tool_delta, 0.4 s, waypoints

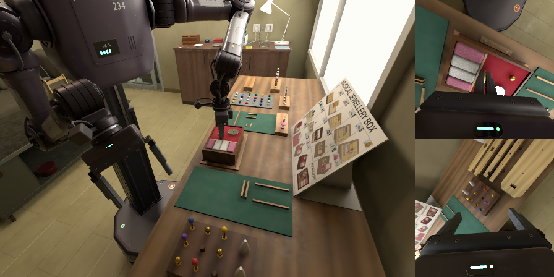R -155 320 278, 47 82 -32, -85 32 -43, 110. L 31 468 666, 0 100 0, -2 0 100, 3. Base. Camera 550, -3 59 81, 100 5 0

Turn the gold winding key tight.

R500500500 L500499500500500499533 B500500500
